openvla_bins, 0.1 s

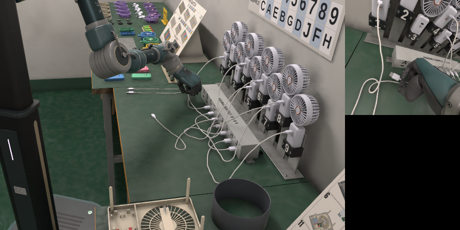R 74 -82 1422, 1 76 65, 97 14 -18, 0, tips 16 37 106, 19 51 108, 6 44 67, -10 41 61, -22 40 55. Base. Camera 1470, 4 -86 -51

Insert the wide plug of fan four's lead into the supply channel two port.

128 129 125 127 140 137 0 128 128 128 128 128 128 128 128 128 128 128 128 128 128 128 128 128 128
